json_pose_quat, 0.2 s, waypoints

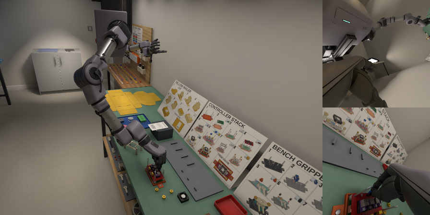R 207 -626 58, 8 -27 -96, 91 -37 18, 0, tips 13 43 124, 21 50 126, 5 44 67, -12 41 60, -27 39 54. L 360 106 497, 74 -64 18, 66 65 -39, 96, tips 15 12 123, 26 -105 124, 5 -106 125, -16 -106 122, -40 -102 103. Base. Camera 7 -1305 727, 24 87 -44, 97 -23 7
{"right": {"position": [0.207, -0.626, 0.058], "rotation": [0.135, 0.828, 0.542, -0.039], "gripper": 0.000, "thumb": [0.013, 0.043, 0.124], "index": [0.021, 0.050, 0.126], "middle": [0.005, 0.044, 0.067], "ring": [-0.012, 0.041, 0.060], "little": [-0.027, 0.039, 0.054]}, "left": {"position": [0.360, 0.106, 0.497], "rotation": [0.652, 0.097, 0.631, -0.409], "gripper": 0.096, "thumb": [0.015, 0.012, 0.123], "index": [0.026, -0.105, 0.124], "middle": [0.005, -0.106, 0.125], "ring": [-0.016, -0.106, 0.122], "little": [-0.040, -0.102, 0.103]}, "base": [0.000, 0.000, 0.000]}

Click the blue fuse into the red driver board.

{"right": {"position": [0.200, -0.625, 0.048], "rotation": [0.130, 0.829, 0.542, -0.045], "thumb": [0.016, 0.050, 0.122], "index": [0.020, 0.040, 0.122], "little": [-0.028, 0.039, 0.053]}, "left": {"position": [0.359, 0.107, 0.497], "rotation": [0.652, 0.097, 0.632, -0.408]}}
